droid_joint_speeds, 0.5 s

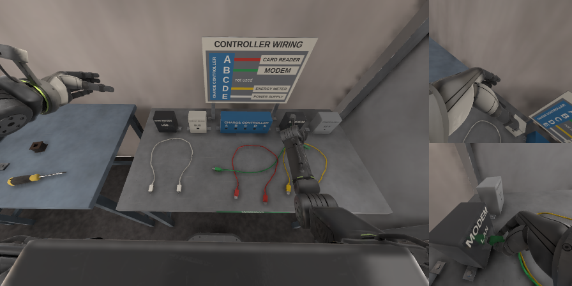R joints 24 13 -2 66 -29 -58 126, 630 -403 47, 72 -1 -69, -13 -98 -12, 3, tips 9 28 104, 13 51 106, 5 38 53, -9 36 47, -18 36 42. L joints -10 74 29 141 52 -64 121, 466 293 432, 62 -64 -45, -67 -73 11, 81, tips 13 10 103, 18 -89 104, 3 -89 105, -11 -90 102, -24 -88 86. Torso joints 824. Base. Camera 122 1 664, 57 1 -82, 2 -100 0

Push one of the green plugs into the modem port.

[0.03, -0.01, -0.01, -0.06, -0.02, 0.02, 0.02, 1.00, 0.000, 0.000, 0.000, 0.000, 0.000, 0.000, 0.000, 0.000, 0.000, 0.000, 0.000, 0.000, 0.000, 0.000, 0.000, 0.00, 0.00, -0.01, 0.00, 0.00, 0.00, 0.00, 0.00, 0.000, 0.000, 0.000, 0.000, 0.000, 0.000, 0.000, 0.000, 0.000, 0.000, 0.000, 0.000, 0.000, 0.000, 0.000, 0.000, 0.000, 0.000, 0.000]
